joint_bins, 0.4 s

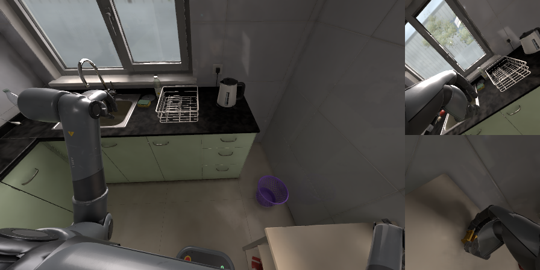R joints -3 22 39 67 -19 -65 50, 242 -733 22, -28 0 -96, 4 -100 -1, 22, tips 17 27 123, 25 67 124, 6 65 124, -13 40 62. L joints 10 20 22 136 14 -93 8, 498 421 406, 32 10 -94, -91 -24 -34, 14, tips 16 -31 123, 25 -62 124, 6 -62 124, -13 -40 66. Torso joints 784. Base. Camera 129 13 739, 68 11 -73, 16 -99 0

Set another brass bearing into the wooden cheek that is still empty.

127 127 129 137 129 122 124 19 128 128 128 128 128 128 128 128 128 128 128 126 128 128 128 128 128 128 128 38 128 128 128 128 128 128 128 128 128 128 128 128 128 128 128 128
